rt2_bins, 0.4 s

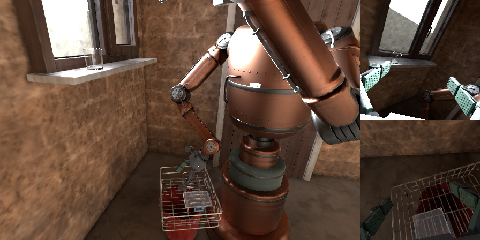R 427 -160 489, 57 -30 -76, -47 -89 0, 138. L 545 34 1298, 1 -100 -8, -99 -2 15, 138. Camera 885 554 1182, -50 -78 -38, -85 53 2

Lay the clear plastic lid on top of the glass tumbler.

0 99 146 99 125 125 131 1 128 128 128 128 128 128 0
